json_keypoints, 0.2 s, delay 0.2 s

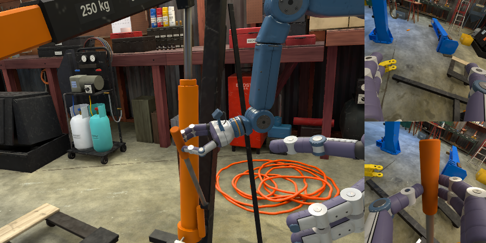R 710 -270 922, 97 3 -25, 13 -92 37, 19, tips 0 -11 141, 12 26 148, -12 25 148. L 626 230 1067, 93 -28 -24, -25 -95 17, 126, tips 0 75 145, 12 -74 147, -12 -74 147. Camera 768 521 1241, -7 -95 -29, -99 9 -7
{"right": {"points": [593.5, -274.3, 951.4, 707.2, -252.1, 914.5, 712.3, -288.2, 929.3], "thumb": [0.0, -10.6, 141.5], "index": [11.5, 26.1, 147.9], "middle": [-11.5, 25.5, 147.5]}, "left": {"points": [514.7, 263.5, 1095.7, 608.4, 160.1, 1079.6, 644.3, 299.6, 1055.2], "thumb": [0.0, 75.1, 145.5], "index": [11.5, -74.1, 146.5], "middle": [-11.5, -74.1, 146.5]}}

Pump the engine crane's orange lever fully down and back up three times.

{"right": {"points": [545.9, -351.3, 961.6, 664.1, -330.4, 949.9, 666.3, -354.6, 954.0], "thumb": [0.0, 2.9, 135.3], "index": [11.5, 1.9, 139.1], "middle": [-11.5, 2.2, 138.8]}, "left": {"points": [515.0, 264.5, 1095.3, 608.6, 161.0, 1079.1, 644.5, 300.5, 1054.5]}}
